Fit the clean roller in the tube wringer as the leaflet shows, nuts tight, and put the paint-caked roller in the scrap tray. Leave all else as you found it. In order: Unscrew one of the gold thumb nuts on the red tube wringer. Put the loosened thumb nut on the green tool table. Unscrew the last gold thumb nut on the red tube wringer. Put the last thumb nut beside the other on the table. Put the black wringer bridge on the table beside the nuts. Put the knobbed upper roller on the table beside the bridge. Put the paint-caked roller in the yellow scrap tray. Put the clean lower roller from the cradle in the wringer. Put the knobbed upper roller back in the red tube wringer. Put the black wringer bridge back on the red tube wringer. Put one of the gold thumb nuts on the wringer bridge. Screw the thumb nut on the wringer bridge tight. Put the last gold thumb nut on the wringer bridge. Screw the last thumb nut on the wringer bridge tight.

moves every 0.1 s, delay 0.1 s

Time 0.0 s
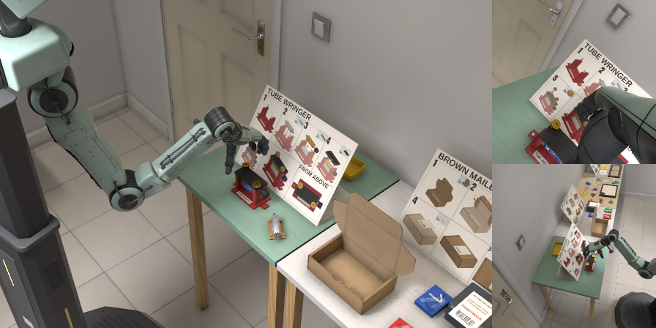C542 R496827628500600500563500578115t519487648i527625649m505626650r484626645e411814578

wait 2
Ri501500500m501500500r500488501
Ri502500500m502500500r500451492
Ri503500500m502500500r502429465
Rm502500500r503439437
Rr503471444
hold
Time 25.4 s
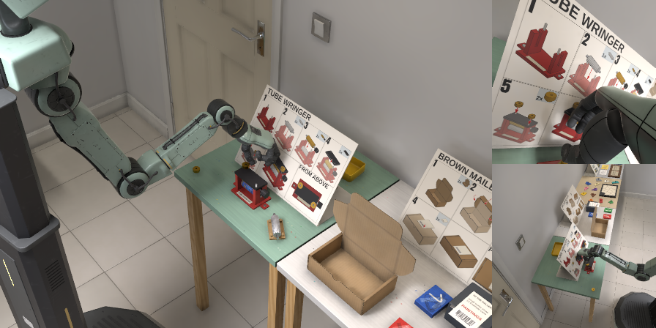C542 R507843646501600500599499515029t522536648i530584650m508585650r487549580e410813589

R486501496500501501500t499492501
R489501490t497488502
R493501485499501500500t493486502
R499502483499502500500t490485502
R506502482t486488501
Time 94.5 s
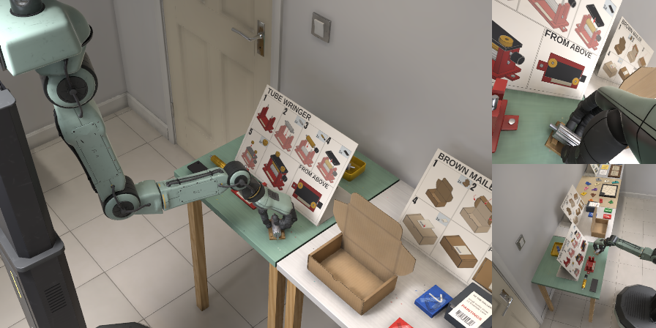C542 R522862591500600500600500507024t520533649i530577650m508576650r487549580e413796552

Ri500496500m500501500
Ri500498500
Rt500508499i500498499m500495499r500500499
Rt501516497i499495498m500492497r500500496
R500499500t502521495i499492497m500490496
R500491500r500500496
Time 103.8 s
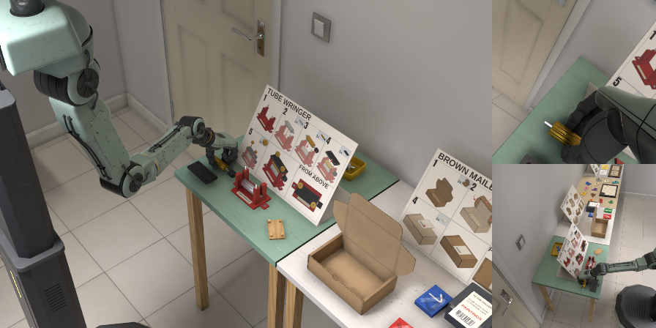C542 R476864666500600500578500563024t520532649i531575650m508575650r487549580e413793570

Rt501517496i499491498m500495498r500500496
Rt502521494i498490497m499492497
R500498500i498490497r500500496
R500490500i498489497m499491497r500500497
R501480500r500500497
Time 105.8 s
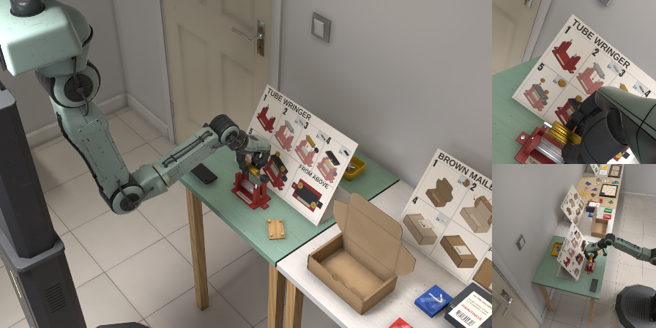C542 R503839629499600501576500565020t519535648i531574651m508575649r487551567e414795557

hold
hold
hold
R501507501
R502514502
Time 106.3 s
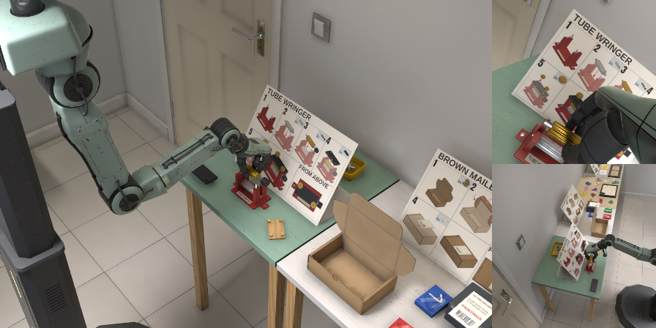C542 R503841629500600500576500565020t519535648i531574651m508575649r487551567e414795557

R502516501499500499500
R501514501
R500514500
R499515499
R500513499
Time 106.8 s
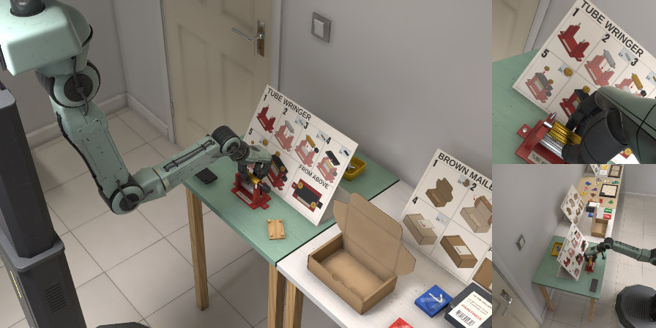C542 R504849629500600499576500565020t519535648i531574651m508575649r487551567e414795557

R500512500
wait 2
R500500500
hold
Rt501515496i499491497m500494498r500501500
Rt500505499i500497499m500498499
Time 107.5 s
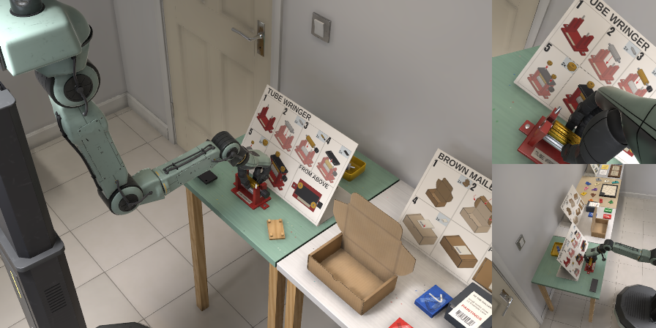C542 R504853629500600500577500564020t520535649i531574651m508574649r487551567e413795557

Rt500499500i500501500m500501500r500499500
R500499501r500499500
Ri500501500m500501500
R500499500t500499500i500501500m500501500
R500497500t500498500i500503500m500503500
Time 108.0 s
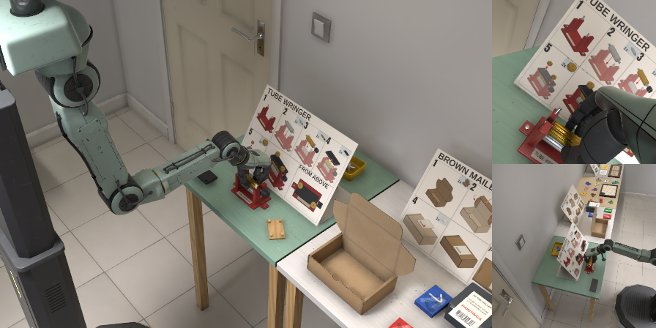C542 R504852629500600499576500564024t520532649i531575651m508576649r487550567e413795557

R500490500t500494500i500508500m500507500r500499503
R500482500t500491499i500512499m500510500r500499506
R499473500t500489500i500512500m500512501r500499506
R495468502500500501500t500489500i500512499m500512500r500499507
R481472509t500489500i500511500m500512500r500499506
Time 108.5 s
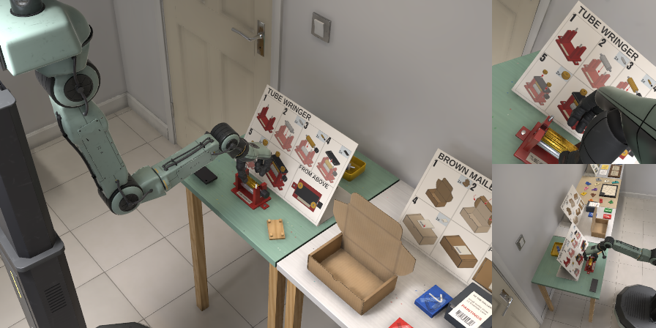C542 R503841630500600500576500564051t520520649i531590650m508590650r487549574e414795557

R467480517t500493500r500499505
R456490522t500497500r500500503
R451497523
R451500524t500501500
R452502524
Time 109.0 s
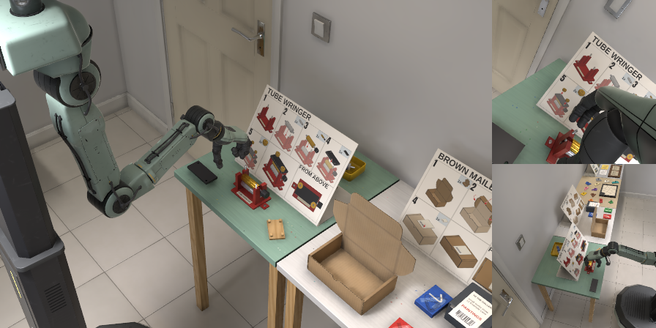C542 R480835641501600499577500564065t519514649i531598650m508598650r487548579e405796554

R456510522
R462520518
R477530511501501501500
R492535504
R499532500
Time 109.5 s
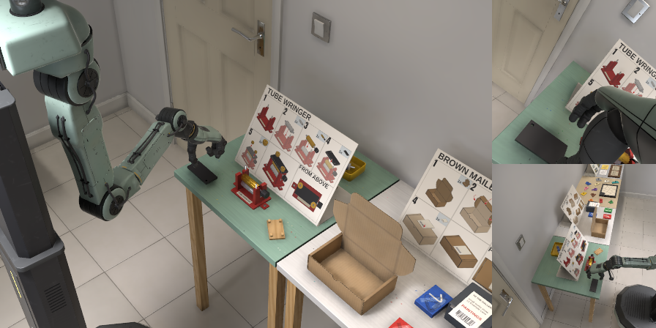C542 R464847649500600499577500564064t519515649i531598650m508598650r487548579e402797551

R501524499
R501513499
hold
hold
R495504507
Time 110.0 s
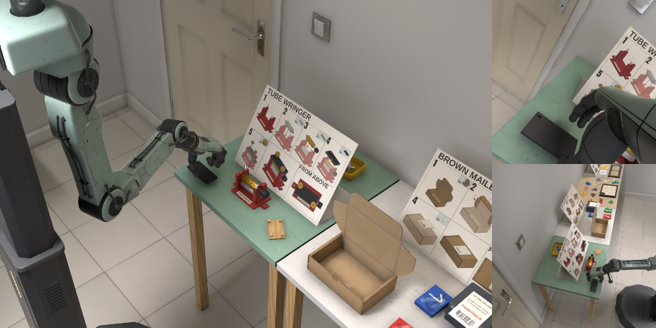C542 R464854648500600500577500564064t519515649i531598650m508598650r487549579e401797551

R491509513
R491512513
R493514509
R496515504
R499513501
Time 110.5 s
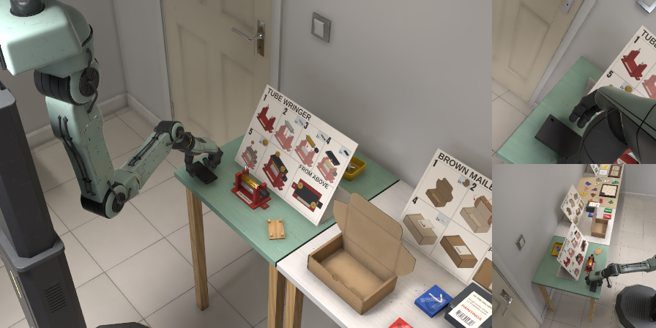C542 R460861654500600500577500564064t519515649i531598650m508598650r487548579e402796554

R501508500
hold
hold
hold
Rt500504500i500497500m500497500
Rt500505500i500495500m500495500
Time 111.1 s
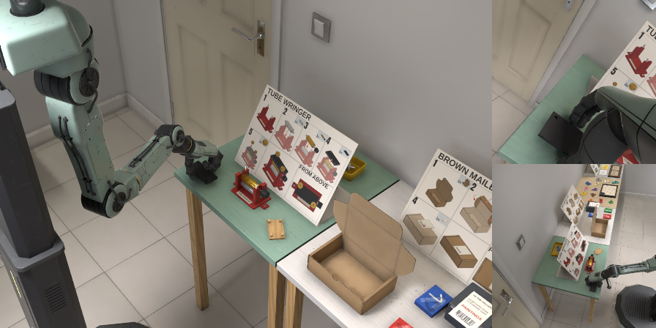C542 R460863654500600500577500564064t519515649i531598650m508598650r487548579e403796554

Rt500505500i500495500
Rt500504500i500495500m500495500
Rt500504500i500495500m500495500
Ri500495500
Rt500504500i500494500m500496500
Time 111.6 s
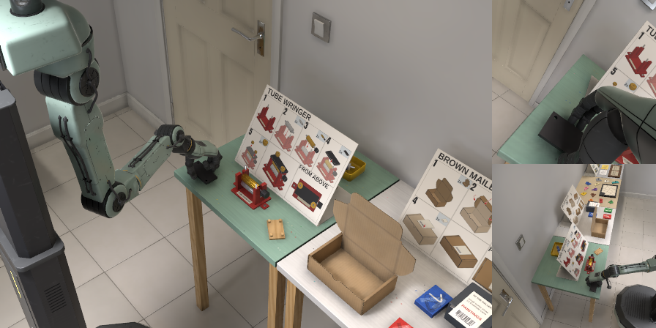C542 R460863654500600500577500564049t520521649i531589650m508590650r487548579e403796554

Rt500499500i500494500m500495500
Ri499500500m500499500
Rt500506499i499497499m500499499r500500499
Rt501514498i499496499m500498499r500500497
Rt501518497i500492498m500494498r500500496
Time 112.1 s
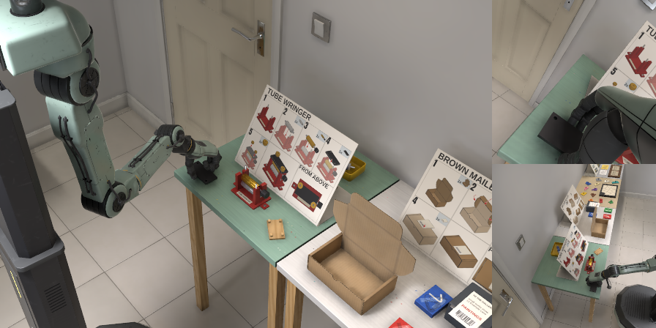C542 R460863654500600500577500564046t519522648i530587650m508588649r487549578e403796554

R500495500t501515498
R500487500t501515498i499491499m500492499r500500497
R500478500i499491499r500500497
R499471500r500500497
R500464500r500501497
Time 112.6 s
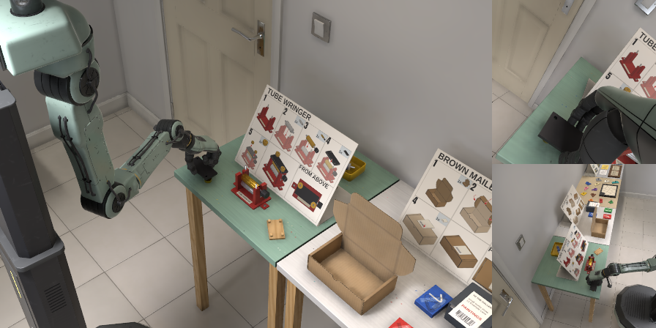C542 R460854654500600500577500564045t519523649i531586650m508587650r487549573e402797553

R501458500t502516497r500501497
R508460496
R521468488499500500500r500501497
R534480482
R541491478
